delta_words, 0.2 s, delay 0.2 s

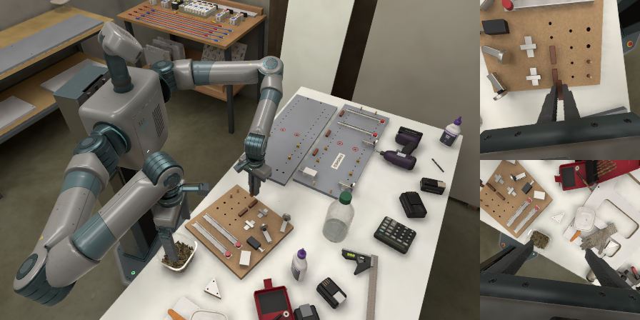R -180 807 508, 0 100 0, -13 0 -99, 122. L 39 1087 893, 0 100 0, -76 0 66, 13. Base. Camera 1971, -1 71 70, 100 2 0

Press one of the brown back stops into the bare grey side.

R near 1 L right 77 away 93 ccw 3 close 12 B500500500
